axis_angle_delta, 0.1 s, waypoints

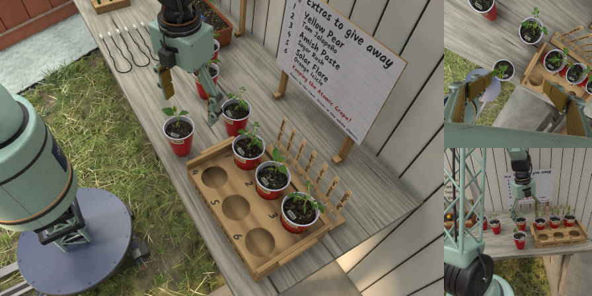R 517 -225 1030, 1 -3 -100, 39 -92 3, 146. Base. Camera 291 -800 1672, 29 52 -80, 87 -48 1

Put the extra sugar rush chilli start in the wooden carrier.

position: -1.7 4.2 -1.2; rotation: 0.32 0.09 -0.94 4.2
base: -0.1 0.0 0.0
